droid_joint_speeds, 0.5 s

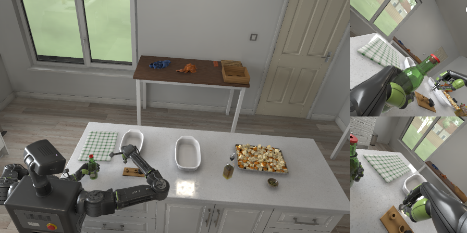R joints 79 67 -73 117 69 -59 30, 498 -238 128, 11 4 -99, 91 39 12, 0, tips 16 38 124, 24 54 126, 6 53 125, -10 42 56, -22 42 51. L joints 58 33 -101 119 138 54 7, 433 -71 76, 26 -96 -9, -97 -26 -2, 16, tips 15 -33 122, 21 -70 124, 5 -60 124, -13 -65 120, -27 -81 109. Torso joints 447. Base. Camera -673 -597 1367, 81 4 -59, 9 -99 6

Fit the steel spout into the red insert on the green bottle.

[0.51, -0.45, 0.09, 0.10, 0.17, -0.60, 0.47, 1.00, 0.000, 0.000, 0.000, 0.000, 0.000, 0.000, 0.000, 0.000, 0.000, 0.000, 0.000, 0.000, 0.000, 0.000, 0.000, 0.01, 0.00, 0.00, 0.01, 0.02, 0.00, -0.01, 0.98, 0.000, 0.000, 0.000, 0.000, 0.000, 0.000, 0.000, 0.000, 0.000, 0.000, 0.000, 0.000, 0.000, 0.000, 0.000, -0.004, 0.000, 0.000, 0.000]
